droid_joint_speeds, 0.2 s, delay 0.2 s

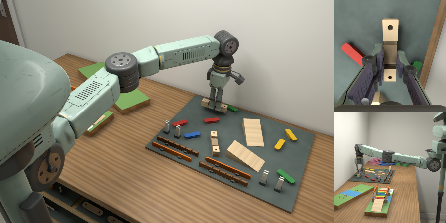R joints -2 97 91 48 84 95 48, 859 -254 50, 0 0 -100, 100 -7 0, 19. Torso joints 618. Base. Camera -66 -453 693, 74 32 -60, 42 -91 2

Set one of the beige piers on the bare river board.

[-0.57, 0.08, -0.06, 0.55, -0.06, 0.01, -0.52, 1.00, 0.000, 0.000, 0.000, 0.00]
